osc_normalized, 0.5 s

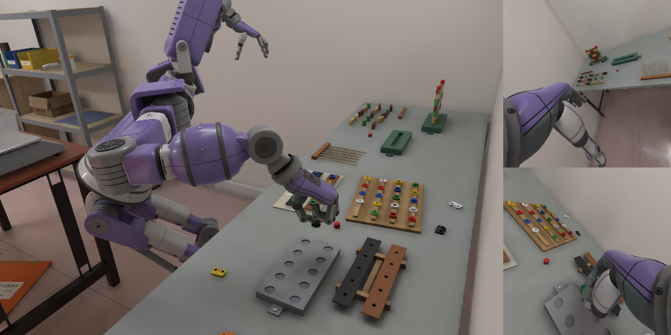R 400 -542 85, 0 0 -100, 97 -25 0, 0, tips 17 38 107, 19 51 108, 7 44 69, -10 41 61. L 391 349 309, 0 0 -100, -100 0 0, 96, tips 15 12 123, 21 -106 124, 4 -106 125, -13 -107 122. Camera 202 -1178 541, 9 90 -43, 99 -13 -6

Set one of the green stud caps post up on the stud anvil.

[-0.455, -0.404, 0.002, 0.000, 0.000, 0.000, 1.00, 0.000, 0.000, 0.000, 0.000, 0.000, 0.000, 0.000, 0.000, 0.000, 0.000, 0.000, 0.000, 0.000, 0.000, 0.000, 0.000, 0.000, 0.000, -1.00, 0.000, 0.000, 0.000, 0.000, 0.000, 0.000, 0.000, 0.000, 0.000, 0.000, 0.000, 0.000]
